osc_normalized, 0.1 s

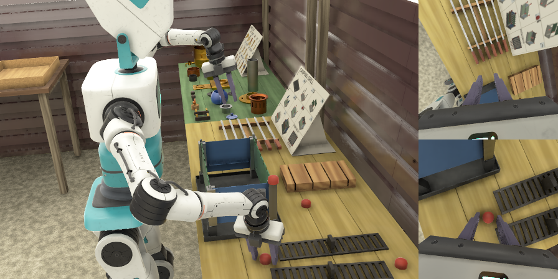R 421 -319 18, 17 30 -94, 88 -48 0, 50. L 406 341 274, 24 0 -97, 95 -20 24, 34. Base. Camera 223 -1393 920, 5 90 -43, 100 -8 -6

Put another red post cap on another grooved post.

[0.000, -0.001, 0.002, 0.000, 0.000, 0.000, 0.85, 0.000, 0.000, 0.000, 0.000, 0.000, 0.000, 0.47, 0.000, 0.000, 0.000]
